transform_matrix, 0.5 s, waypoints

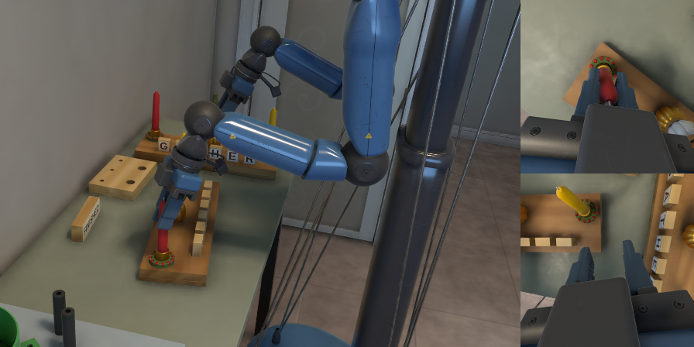R 375 -108 203, 40 15 -90, 34 -94 0, 38. L 385 296 135, 26 19 -95, 59 -80 1, 20. Base. Camera 61 1308 803, 12 -88 -46, -98 -19 11
right matrix: 0.850 0.342 0.401 0.375 0.307 -0.940 0.149 -0.108 0.428 -0.004 -0.904 0.203; gripper: 0.038
left matrix: 0.759 0.594 0.265 0.385 0.564 -0.804 0.187 0.296 0.324 0.008 -0.946 0.135; gripper: 0.020
base: 0.000 0.000 0.000

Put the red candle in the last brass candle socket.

right matrix: 0.851 0.342 0.399 0.378 0.308 -0.940 0.148 -0.107 0.426 -0.003 -0.905 0.203
left matrix: 0.765 0.595 0.247 0.384 0.569 -0.804 0.174 0.296 0.302 0.008 -0.953 0.135; gripper: 0.038
